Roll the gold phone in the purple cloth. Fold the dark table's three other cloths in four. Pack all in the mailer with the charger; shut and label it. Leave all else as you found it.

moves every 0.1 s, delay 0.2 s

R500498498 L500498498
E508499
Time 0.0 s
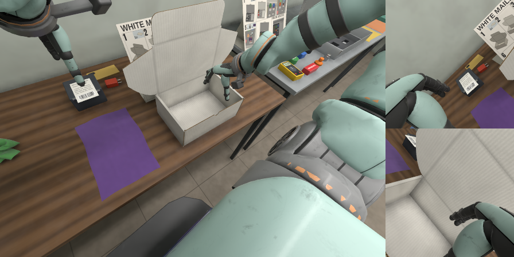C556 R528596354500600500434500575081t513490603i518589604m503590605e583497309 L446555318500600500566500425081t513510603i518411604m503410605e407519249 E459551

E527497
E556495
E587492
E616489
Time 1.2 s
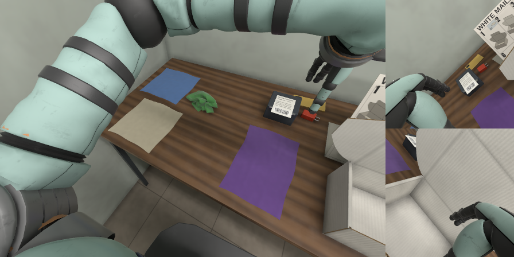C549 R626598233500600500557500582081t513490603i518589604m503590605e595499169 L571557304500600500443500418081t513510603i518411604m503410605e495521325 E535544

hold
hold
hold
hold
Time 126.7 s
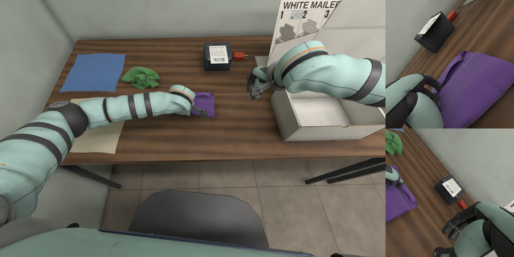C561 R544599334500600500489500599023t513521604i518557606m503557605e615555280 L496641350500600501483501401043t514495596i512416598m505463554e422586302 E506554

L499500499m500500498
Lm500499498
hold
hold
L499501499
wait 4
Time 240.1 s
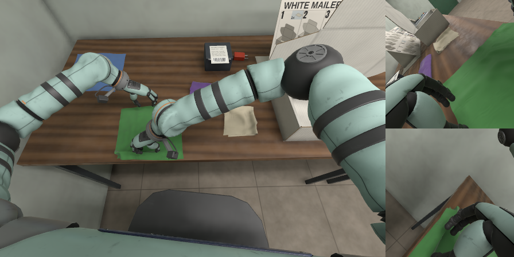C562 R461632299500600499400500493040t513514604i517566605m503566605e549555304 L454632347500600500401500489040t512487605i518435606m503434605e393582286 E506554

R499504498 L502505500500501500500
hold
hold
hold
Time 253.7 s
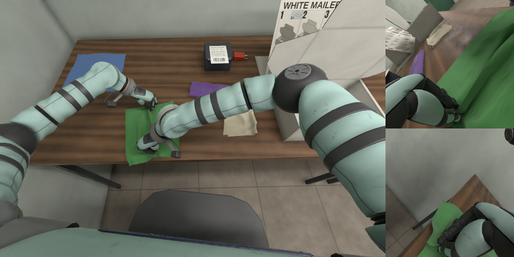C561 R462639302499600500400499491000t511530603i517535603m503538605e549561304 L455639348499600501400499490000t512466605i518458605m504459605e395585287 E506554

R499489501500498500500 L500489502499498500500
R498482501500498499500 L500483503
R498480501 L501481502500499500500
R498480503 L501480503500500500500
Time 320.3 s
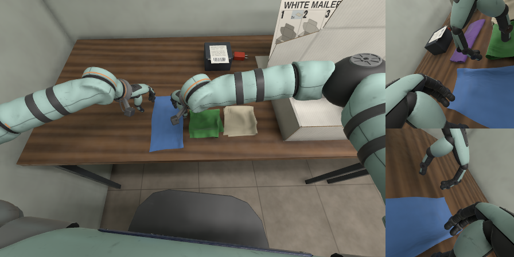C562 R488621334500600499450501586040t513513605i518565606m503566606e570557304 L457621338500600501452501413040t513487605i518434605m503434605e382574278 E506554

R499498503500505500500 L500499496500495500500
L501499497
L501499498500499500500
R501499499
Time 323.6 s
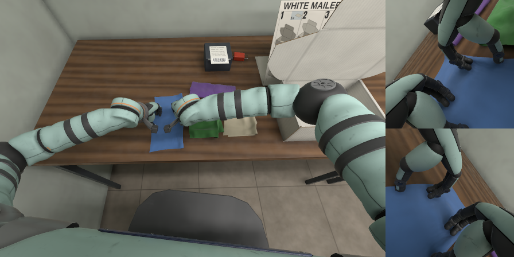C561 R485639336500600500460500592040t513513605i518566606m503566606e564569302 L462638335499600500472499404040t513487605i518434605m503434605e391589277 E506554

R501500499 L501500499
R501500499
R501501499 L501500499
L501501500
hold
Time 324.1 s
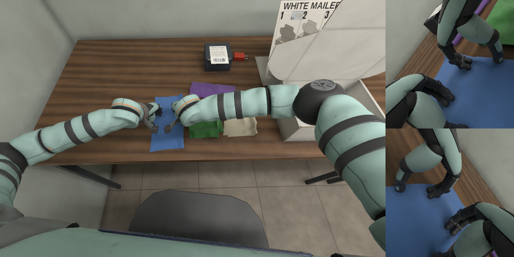C561 R485639336500600500460499592039t513513605i518566606m503566605e564570302 L463639335499600500472500404040t513487605i517434605m503434605e391590277 E506554

Rt500499500 L500501499
hold
Li501500500
Lm501500501
Rm501500500
Rt500505500i500494500m500495500 Lt500494500i500505500m500505500
Lt500495500
Rm500495500 Lt500495500
Rt500505500i500494500m500495500 Lt500495500i500505500m500505500
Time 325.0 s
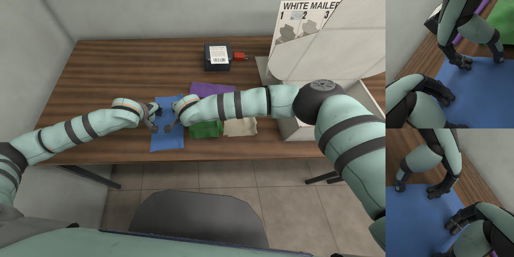C561 R485639337500600500460499592037t512514604i518564606m504564605e564570302 L462639335499600500472500404037t513486605i518437605m504436605e391590277 E506554

Ri500494500m500495500 Li500505500
R501502500t500504500i500493500m500495500 Lt501495500m500504500
Rt500505500i499492499m500495500 Lt501495500i500505500m500505500
Ri499492499m500495500 Lt500495500i500505500
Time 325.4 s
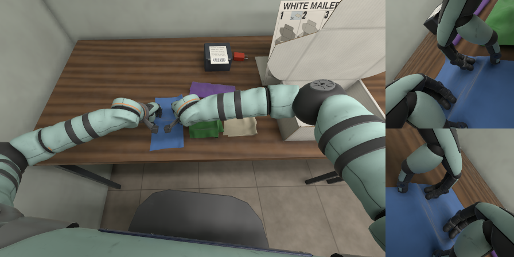C561 R485639337499600500460499592027t512518605i518559606m503558605e564570302 L463639335500600500471500404029t512483605i518441605m504441605e391590277 E506554

R502501499499501499500t500505500i499492499m500495500 Lt500494500i499506500m500505500
Rt501505500i500494500m500495500 Lt500494500i499506500m500505500
R501502500t500505500i500495500m500495500 Lt500494499i499506499m500505500
Rt500506500i500495500m500495500 Lt501494499i500507499m500505500
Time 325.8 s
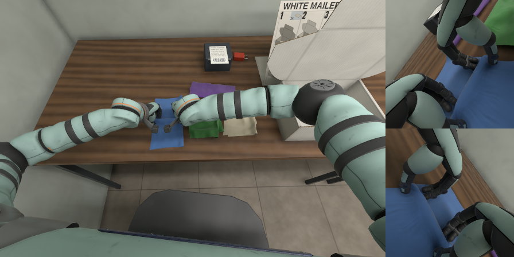C561 R485639337500600500461500592017t512522605i518551605m504552605e563569302 L463639335500600500471500404020t512478605i518445606m504446605e391590277 E506554

R501501499t500506500i500494500m500494500 Lt500494499i500507499m500505500
Rt500507500i500494500m500494500 Lt500496500m500505500
Rt500507500i500493499m500494500 Lt500497500i500505500m500505500
Rt500507499i500493498m500494499 L499502499t500496500i500505500m500505500
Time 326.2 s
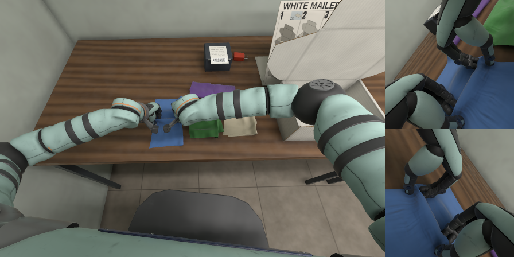C561 R485639337500600500461500592007t512527605i518547606m504547606e563569302 L463639335500600500471500404009t513472604i518450605m504452605e391590277 E506554

Rt500509499i500493498m500493499 Lt500495500i500506500m500505500
Rt501507499i499497499m500498499 Li499507499m500505500
Rt502518494i498489496m500494497 Lt500494500i499508498m500506500
Rt504532485i496479490m501489494 Lt500493499m500501499
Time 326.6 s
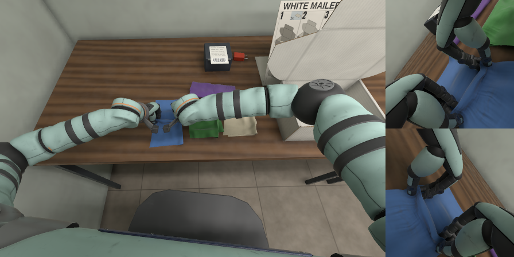C561 R484639337500600500461500592001t512529606i519543606m504543606e563569302 L463639335500600500471500404003t513470605i519454606m504456606e391590277 E506554

Rt506539477i496473484m501485491 L499502499t502484495i499511496m500506497
R503503500 Lt503471487i498519491m501511494
Lt505462478i496526485m501515492
R502502500
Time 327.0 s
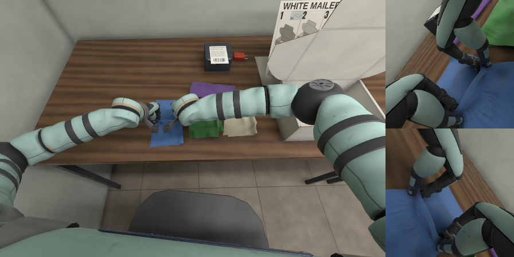C561 R484639337500600500461500592000t513531606i519543606m505543606e563569302 L463639335500600500471500404000t513470606i518457606m503457606e391590277 E506554

Rm501486492 Lt505462478i496526485
R503502500 Li496526485m502514492
hold
hold
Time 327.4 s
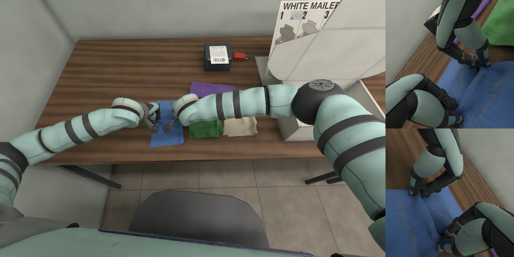C561 R484639336500600500461500592000t512532605i518543606m503543606e563570302 L463639335500600500472500404000t513469605i519457606m503458606e391590277 E506554

hold
hold
hold
R503503500
hold
R503502500
hold
hold
R503503500
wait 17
R503499500 L500499499
R503495500 L500495499
R502488500 L499488499
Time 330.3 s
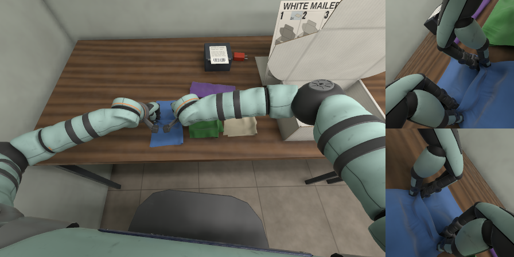C561 R485639336500600500461500592000t512532605i518543606m503543606e563569302 L463638335500600500472500404000t513469605i518457606m504458606e391590277 E506554

R502481499i496474485 L499481498
R502478497 L500478498
R502477497 L500477498
R502476498501500500500 L500477498500501500500
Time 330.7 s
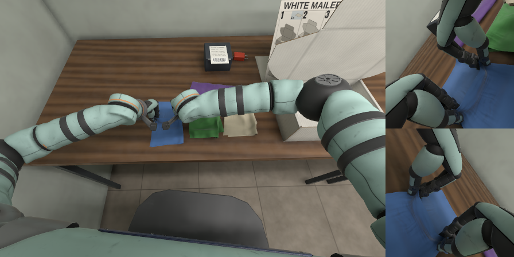C561 R485632336500600500461500592000t512532605i518543606m502543606e565566303 L463632335500600500472500404000t513469605i518457606m504458606e390587278 E506554

R502477498 L500477497
R501476497 L500475497
R502474496e502481504 L500474496
R502474495 L500474495
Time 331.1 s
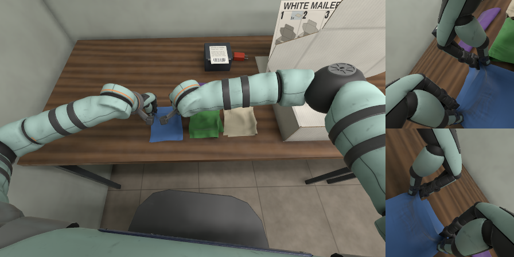C561 R485622335500600500461499592000t512532605i518543606m502543606e567560304 L463622334500600500471500404000t513469605i518457606m504458606e388582280 E506554

R502476494500501500500 L500475494
R502479492 L500478493500501500500
R501483491 L499483491
R501488486500501499500 L499487487500501500500
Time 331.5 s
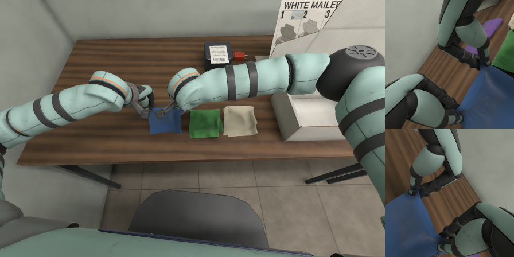C562 R485612333500600501461499592000t512532605i518543606m502543606e568553305 L463612332500600500470500404000t513469605i518457606m504458606e386576282 E506554

R502491483 L499491484500501501500
R502494485500501500500 L500494485500501501500
R502497489 L500496489500501500500
R502499494 L500498494
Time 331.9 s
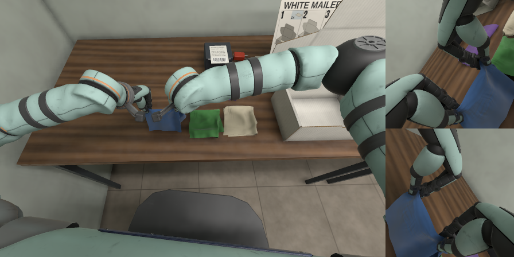C562 R485609327500600501462499593000t512532605i518543606m502543606e568550305 L463609326500600500469500405000t513469605i518457606m504458606e385574282 E506554

hold
hold
hold
hold
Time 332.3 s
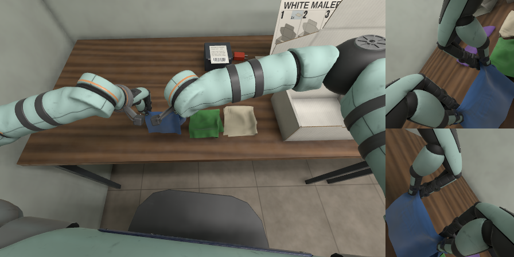C562 R485609325500600501463499593000t512532605i518543606m502543606e567550305 L463608325500600500469500405000t513469605i518457606m504458606e384574281 E506554

hold
hold
hold
hold
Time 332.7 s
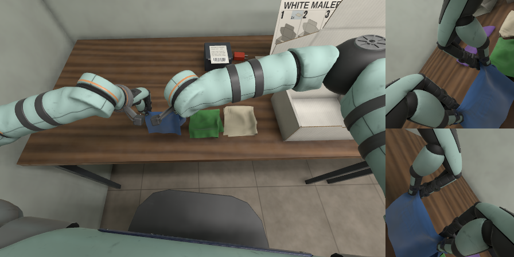C562 R485609325500600500463499593000t512532605i518543606m502543606e567550305 L463608325500600500469500405000t513469605i518457606m504458606e384574281 E506554

hold
hold
hold
hold
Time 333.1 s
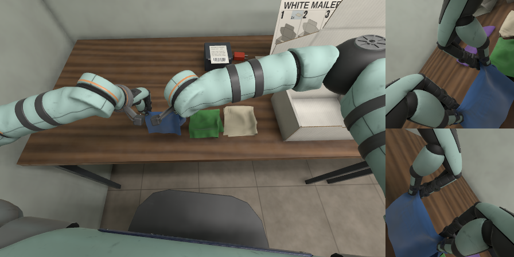C562 R485609325500600500463500593000t512532605i518543606m502543606e567550305 L463608325500600500469500405000t513469605i518457606m504458606e384574281 E506554

hold
hold
hold
R502500501 L500499502
R501501504500501500500 L500501505
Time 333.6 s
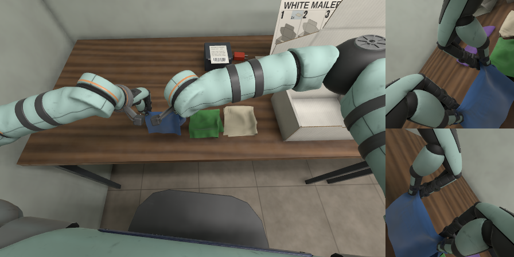C562 R485609325500600500463500593000t512532605i518543606m502543606e567550305 L463608325500600500469500405000t513469605i518457606m504458606e384574281 E506554

R501504509 L499504509
R501507513 L499506512
R501508514 L500508514501500501500
R501509514500500499500 L500509514
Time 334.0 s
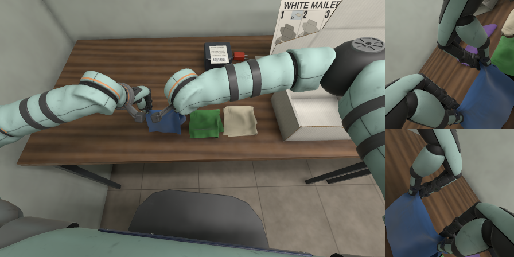C562 R484611329500600500463500593000t512532605i518543606m502543606e567552305 L462611329500600499469500405000t513469605i518457606m504458606e385575282 E506554

R501511514 L499510514
R501512513500500500500 L499511513
R501512513 L500512513
R502512513 L500512513
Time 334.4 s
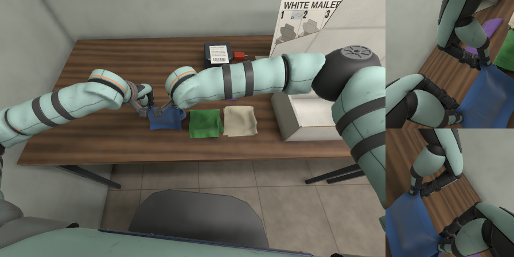C562 R484616336501600499463501593000t512532605i518543606m502543606e565555305 L462616335500600500469500405000t513469605i518457606m504458606e387578282 E506554

R502513513 L500513512
R502512513 L500512512
R501512513 L499512513
R501512513 L499511514
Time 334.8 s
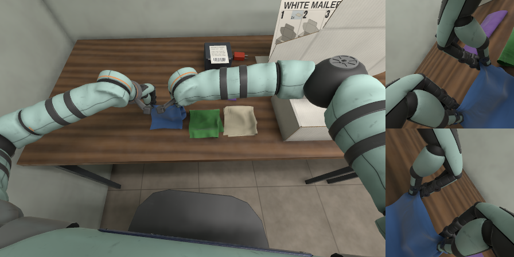C562 R484622342501600499463501593000t512532605i518543606m502543606e564559304 L462622341500600500469500405000t513469605i518457606m504458606e390581283 E506554

R502511514 L500511513
R502511514 L500511513
R502512514 L499511513
R502512514 L499511514
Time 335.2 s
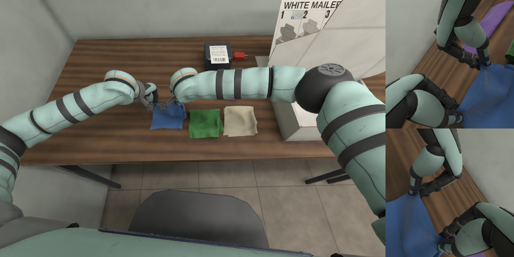C562 R484628348501600499463501593000t512532605i518543606m502543606e561563303 L462628347500600500469500405000t513469605i518457606m504458606e392584284 E506554

R501511514 L499511514
R502510514e489504499 L499510514
R502510513 L500509514
R502508513 L500508513
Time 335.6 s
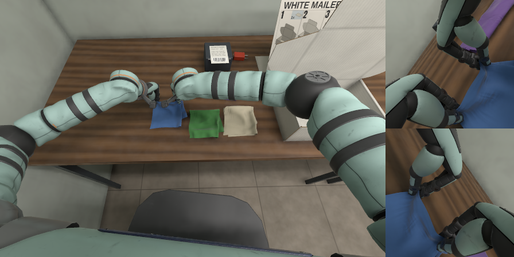C562 R484633354500600499463501593000t512532605i518543606m502543606e557566303 L461633354500600500469500405000t513469605i518457606m504458606e396586286 E506554

R502506510 L499506509
R502503506 L499503506
R502501503
R502499501
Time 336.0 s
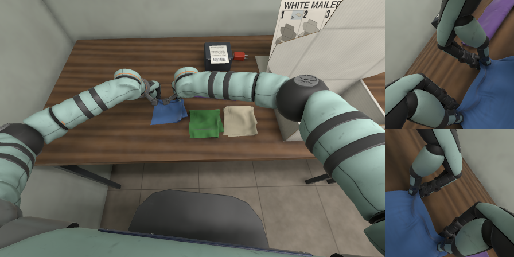C562 R484636359500600499463501593000t512532605i518543606m502543606e553567302 L461636359500600500469500405000t513469605i518457606m504458606e398587287 E506554

hold
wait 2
R502499501t506537478 L500499501t504463479i496525486
R502499503t504527486i497482491m502492495 L500499503t503473486i497517491m500507495
R502499504t502507496i499502499m501505498 L499498504t500493496i499498499m500494499
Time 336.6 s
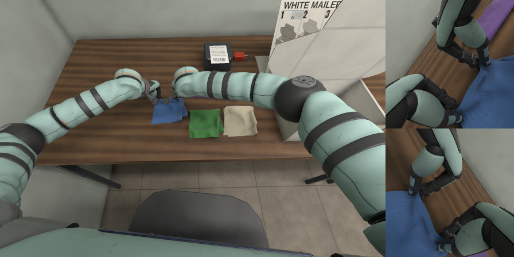C562 R484636360500600500463500593000t512532605i518543606m502543606e553567302 L461636359500600500469500405000t513469605i518457606m504458606e399587287 E506554

R502498504t501491499i499509499m501512500 L499498504t499508499i499491499m500485500
R502498503t500488499i499514499m499513499 L500498504t499512500i499485500m501485500
R501498503t500485501i499515499m499512500 L501498504t499515500i499485499m501488499
R501498503t500493500i500509500m500505499 L501497503t500508500i500491500m500495499
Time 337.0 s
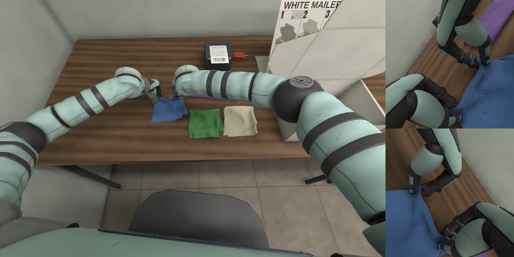C562 R484636362501600500463501593006t513531604i518547605m504551605e552568302 L461637361500600500469500405006t513469604i518453605m503449606e400587288 E506554

R501498503t500498500i500503500m500501500 L500497503t500502500i500498500m500499500
R501498503 L500498504
R501498503 L501498503
L501498501
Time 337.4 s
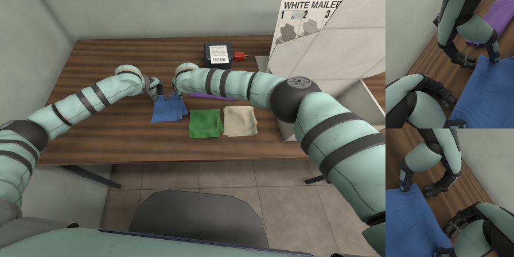C562 R484636363501600500463501593025t513521604i517559605m503558605e550568301 L461636363500600500469500405026t513480604i518441605m504441605e400586289 E506554

hold
hold
hold
hold
R501494499 L501494500
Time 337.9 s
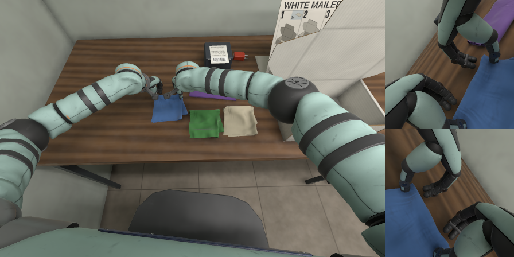C562 R484636364501600500463500593025t513521604i517558605m503558605e550568301 L461636364500600500469500405025t513479604i518442605m504442605e401586290 E506554

R501490500 L501490501
R501484501 L501484501
R501479502 L501480502
R501482501 L501482502
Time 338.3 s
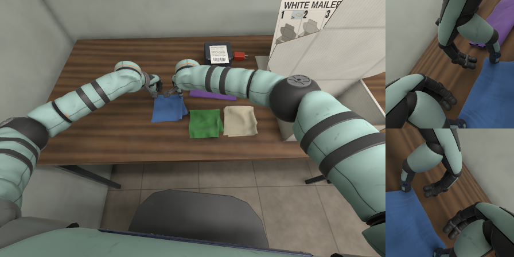C562 R484633365501600500463500593025t513521604i517558605m503558605e551566302 L461633365500600500469500405025t513479604i518442605m504442605e400585291 E506554

R501488500 L501487501
R501493500
L500497499
hold
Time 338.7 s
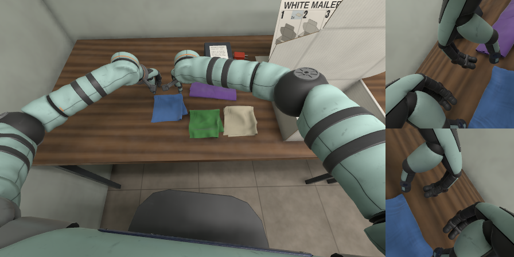C562 R484628366501600500463500593025t513521604i517558605m503558605e551563303 L461628365500600500469500405025t513479604i518442605m504442605e400582292 E506554

hold
R504495496t500496500i500504500m500504500 L505495497t500502500i500497500m500498500
R508492493t500492500i500508500m500508500 L509492494t500508500i500492500m500492500
R515491490500500501500 L516491490499501500500
